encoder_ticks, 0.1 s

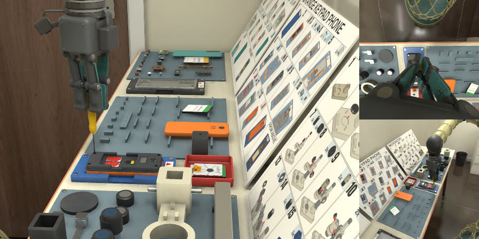R joints 97 48 78 132 -89 -82 -79, 523 -116 123, -2 0 -100, 30 95 0, 6. Torso joints 658. Base. Camera 726 -852 404, -6 92 -39, 100 7 0
3156,2595,2936,3556,1032,1116,1149,6,658,0,0,2048

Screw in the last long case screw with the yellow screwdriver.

3154,2597,2935,3559,1023,1117,1249,0,657,0,0,2048
